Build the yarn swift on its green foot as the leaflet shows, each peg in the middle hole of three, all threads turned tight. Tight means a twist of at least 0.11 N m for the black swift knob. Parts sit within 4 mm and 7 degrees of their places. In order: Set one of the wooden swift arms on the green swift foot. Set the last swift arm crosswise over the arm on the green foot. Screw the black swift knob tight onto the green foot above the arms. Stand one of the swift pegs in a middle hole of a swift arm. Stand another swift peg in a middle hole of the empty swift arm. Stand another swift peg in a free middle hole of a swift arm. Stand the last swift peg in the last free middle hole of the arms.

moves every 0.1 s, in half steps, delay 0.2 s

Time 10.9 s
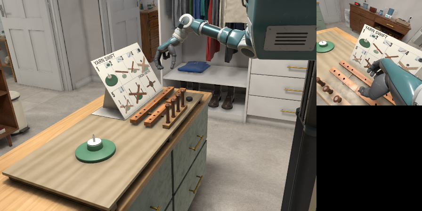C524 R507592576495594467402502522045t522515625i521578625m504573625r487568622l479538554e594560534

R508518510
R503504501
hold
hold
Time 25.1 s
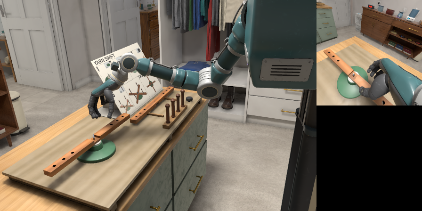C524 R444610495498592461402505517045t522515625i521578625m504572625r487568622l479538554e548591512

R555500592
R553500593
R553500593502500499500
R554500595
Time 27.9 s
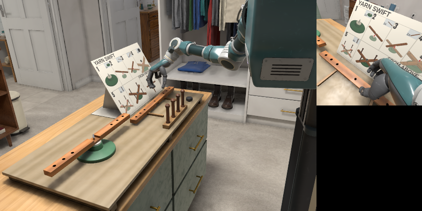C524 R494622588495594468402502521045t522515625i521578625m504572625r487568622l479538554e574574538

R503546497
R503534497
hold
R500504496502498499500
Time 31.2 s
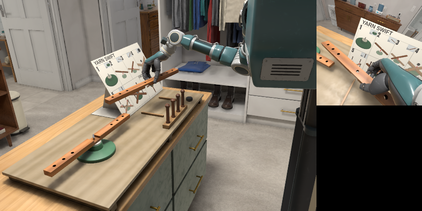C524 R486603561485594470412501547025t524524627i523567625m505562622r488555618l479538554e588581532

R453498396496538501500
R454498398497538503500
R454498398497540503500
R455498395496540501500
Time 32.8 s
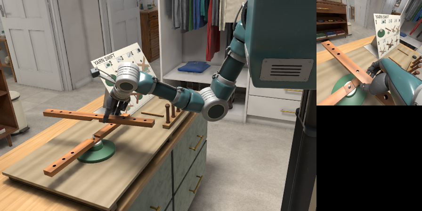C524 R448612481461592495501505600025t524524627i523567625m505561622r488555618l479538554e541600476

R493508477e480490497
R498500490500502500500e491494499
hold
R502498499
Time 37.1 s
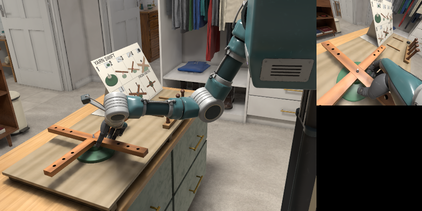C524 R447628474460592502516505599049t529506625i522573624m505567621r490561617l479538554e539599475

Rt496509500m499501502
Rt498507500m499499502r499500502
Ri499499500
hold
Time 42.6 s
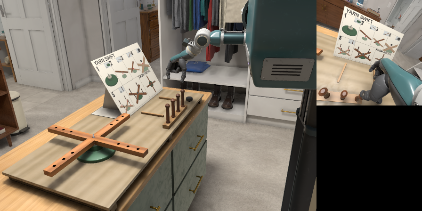C524 R517603568484598485423497564041t515508624i515585625m506544574r490540566l478539560e623556534

R559534574516484487500e496520491
R546556557515484488500
R532568537513486489500
R519566522511488489500
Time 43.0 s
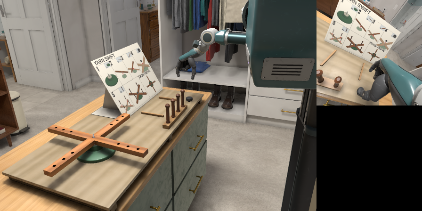C524 R531609586495600495415498553041t515508624i515585625m506544574r490540566l478539560e624559531

R511552511508490493500
R506534504507494495500
R502516499
hold
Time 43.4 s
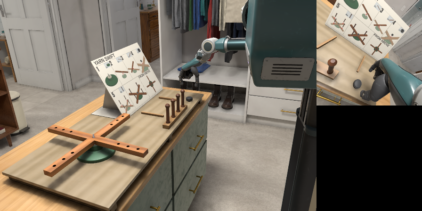C524 R534620590500600500412500547041t515508624i515585625m506544574r490540566l478539560e623560532

R499498498
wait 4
R499498496
hold
hold
hold
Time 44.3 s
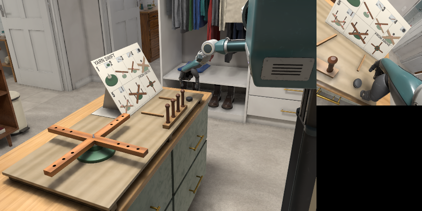C524 R534620590500600501412500547041t515508624i515585625m506544574r490540566l478539560e623560532

R499520496t500505500i500495500
R498542494498500501500
R498558494i500495500
R499558496t500504500i500495500
R499550496i500495500
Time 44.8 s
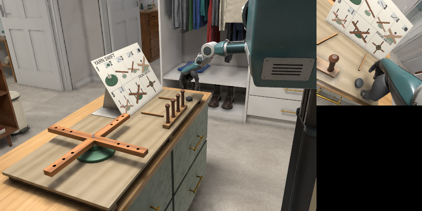C524 R534626590500600500412500547035t515512625i515581625m506544574r490540566l478539560e621563532

R499538496t500503500i500495500
R499522498t500504500i500495500
R501510497t500504500i500495500
Rt500504500i500495500
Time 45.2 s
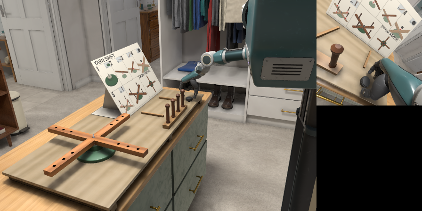C524 R533636590500600500412500547029t515516624i515575625m506543574r490540566l478539560e619566531

R499500496t500504500i500495500
R499500498t500505500i500495500
Rt500505500i500495500
Rt500505500i500495500
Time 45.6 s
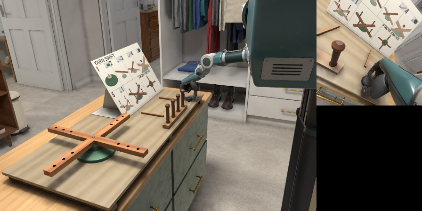C524 R534637590500600500412500547021t515520625i515569626m506543574r490540566l478539560e619566531

Rt500503499i500496499
Rt501508498i501492497m500500498r500500498l501500498
Rt501513497i502487496m500500497r500500497
Rm500500497l501500497
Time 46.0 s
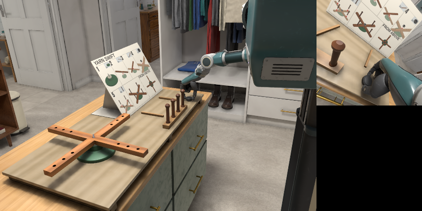C524 R534637590500600500412500547018t515522624i515567625m506543574r490540565l479539559e619566531

Rt501513497i501488497m500500497r500500497l501500497e497508497
Rm500500497r500500497e492530484
Rm500500497r500500497l500500498e487550471
Rm500500497r500500497l500500498e479558463
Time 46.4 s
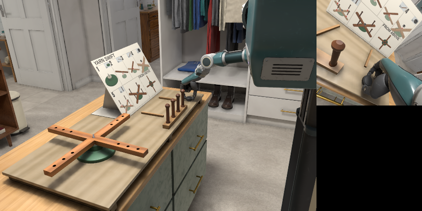C524 R533636590500600500412500547017t515523624i515566625m506544570r490540562l479539556e618569529

R499490496e480548469
R499466496500498500500m500500497r500501497l500501498e491518488
R499436496500496500500e507490506
R495408493502490499500m500500497l500501498
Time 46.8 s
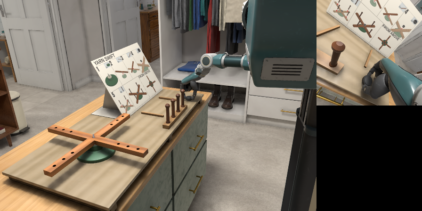C524 R533634590500600500412500547017t515523624i515567625m506544566r490540559l479539553e616577523

R490392487500484500500
R481386479500480500500m500501498r500501499l500501499
R472398468499480498500
R454424447499480498500
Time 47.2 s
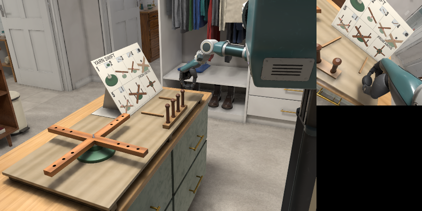C524 R532614587500600501407499538017t515523624i515567625m506544563r490541557l478541552e619571527

R435452427498480501500t500512498r499502499l500501499
R424476416498480501500
R423492412500480500500
R422498410500480500500
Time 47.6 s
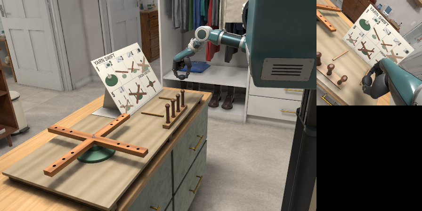C524 R520603574500600501403500525017t515523624i515566625m506545563r490543556l478542551e616567532

R424500409500480500500
R424500409498480501500e457484532
R424500409498480501500e450484532
R422498410499480503500
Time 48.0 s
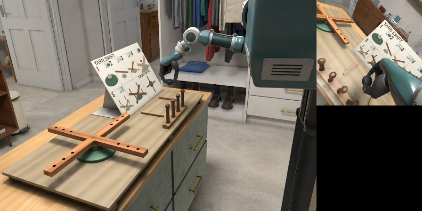C524 R507603558501600501401501513017t515523624i515566625m506545563r489543556l478542551e610566536

R421498408501480502500
R421498408501480502500
R424498409498480501500
R423498407498478501500
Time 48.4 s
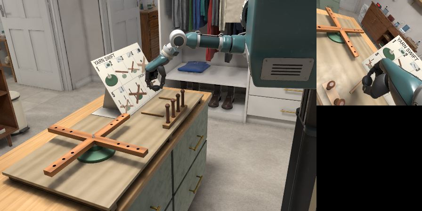C524 R489603538501600502400501497017t515523624i515566625m506545563r489543556l478542551e594564543

R421498408499478503500
R423498408499480503500
R424500409500480500500
R424502409500480500500
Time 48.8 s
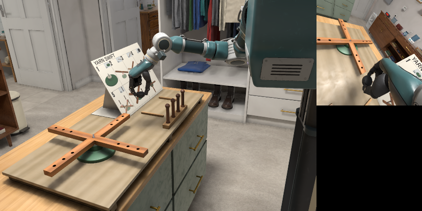C524 R474603520501600501402501482017t515523624i515566625m506545563r489543556l478542551e576572540

R422508410501480502500
R424516414501480502500
R422522416500480500500
R421528419498480501500
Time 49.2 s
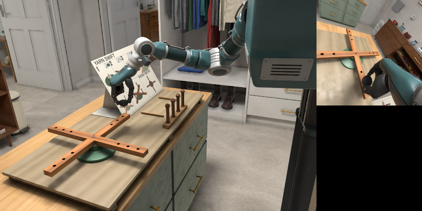C524 R460605505501600501405501470017t515523624i515566625m506545563r489543556l478542551e561577534

R425534422499480503500
R433534432501482502500
R441528441501486502500
R455522455501490502500
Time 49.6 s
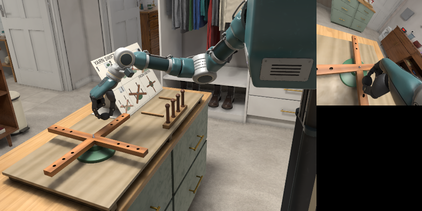C524 R442612487501600501410502456017t515523624i515566625m506545563r489543556l478542551e540581520

R470516467501492502500
R486506482
hold
hold
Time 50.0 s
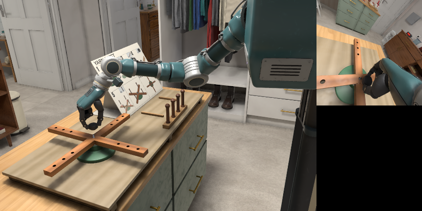C524 R435615481501600501413501451017t515523624i515566625m506545563r489543556l478542551e533581514

hold
R502500499
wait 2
R502500499
hold
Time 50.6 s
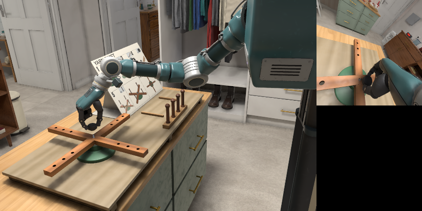C524 R435616481500600501413501451017t515523624i515566625m506545563r489543556l478542551e533581514

hold
R502498499
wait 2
R502500495
R503502490
R501504487
R501504487
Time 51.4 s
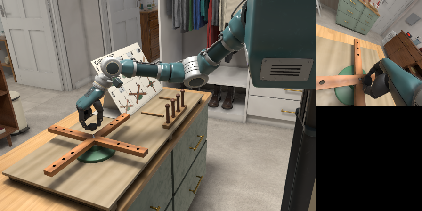C524 R435616481501600501413501451017t515523624i515566625m506545563r489543556l478542551e533581514

R502504489
R503502490
R503502490
R502504489
